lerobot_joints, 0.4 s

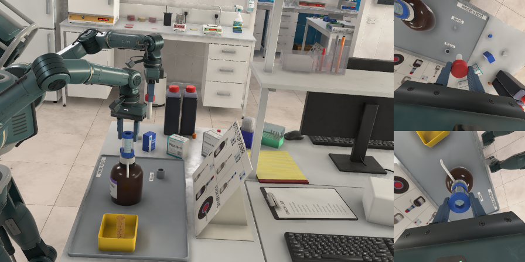R joints 133 3 -127 78 -40 74 157, 475 -5 251, 0 0 -100, -97 24 0, 43. L joints 127 30 -114 70 -60 98 -136, 530 216 325, 0 1 -100, -17 99 1, 37. Torso joints 446. Base. Camera 629 -1419 891, 5 92 -39, 100 -2 9
{"right_j1.pos": 132.5, "right_j2.pos": 3.2, "right_j3.pos": -127.4, "right_j4.pos": 78.4, "right_j5.pos": -39.5, "right_j6.pos": 74.0, "right_j7.pos": 156.5, "right_grip.pos": 39, "left_j1.pos": 126.8, "left_j2.pos": 30.1, "left_j3.pos": -114.4, "left_j4.pos": 69.7, "left_j5.pos": -59.7, "left_j6.pos": 97.8, "left_j7.pos": -135.8, "left_grip.pos": 34, "t1.pos": 445.9, "forward.pos": 0.0, "left.pos": 0.0, "turn_left.pos": 0.0}

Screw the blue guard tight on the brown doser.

{"right_j1.pos": 130.2, "right_j2.pos": 4.8, "right_j3.pos": -123.5, "right_j4.pos": 78.5, "right_j5.pos": -44.0, "right_j6.pos": 76.0, "right_j7.pos": 138.3, "right_grip.pos": 53, "left_j1.pos": 126.7, "left_j2.pos": 30.0, "left_j3.pos": -114.4, "left_j4.pos": 69.6, "left_j5.pos": -59.7, "left_j6.pos": 97.8, "left_j7.pos": -135.8, "left_grip.pos": 30, "t1.pos": 446.0, "forward.pos": 0.0, "left.pos": 0.0, "turn_left.pos": 0.0}
